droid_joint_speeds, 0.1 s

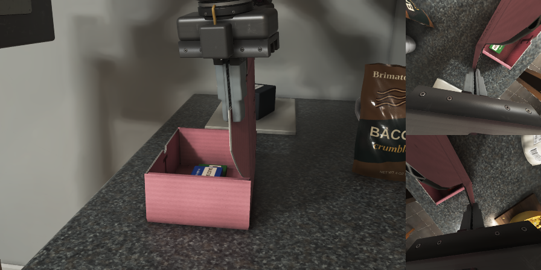R joints 111 11 -124 73 -59 27 -110, 644 -137 193, 7 11 -99, 99 -8 6, 2. L joints 116 22 -123 97 -58 15 -77, 578 178 193, 11 -8 -99, -88 -47 -6, 2. Torso joints 844. Base. Camera 787 -645 333, -32 89 -31, 94 34 0

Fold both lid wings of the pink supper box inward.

[-0.07, 0.30, 0.47, 0.78, -0.19, -0.79, 1.85, 0.99, 0.03, -0.09, 0.15, 0.56, -0.13, -0.56, 2.02, 0.99, -0.010, 0.000, 0.000, 0.00]
